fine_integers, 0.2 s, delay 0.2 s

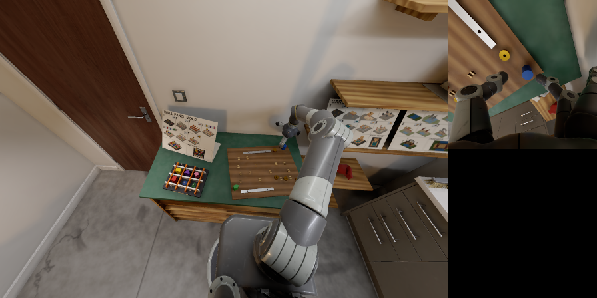R 757 -208 953, 3 -1 -100, 84 -54 3, 56, tips 0 -41 176, 30 125 156, 0 38 178, -30 124 157. Base. Camera 15 163 1792, 60 6 -79, 9 -100 0
75708,-20805,95313,27371,14891,266,5600,0,-4123,17577,3034,12512,15624,0,3807,17792,-3034,12421,15701,0,0,0

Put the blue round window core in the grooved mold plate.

76588,-22638,95349,27297,14843,297,5620,0,-4081,17570,3034,12505,15632,0,3796,17800,-3034,12409,15727,6,-1,-2
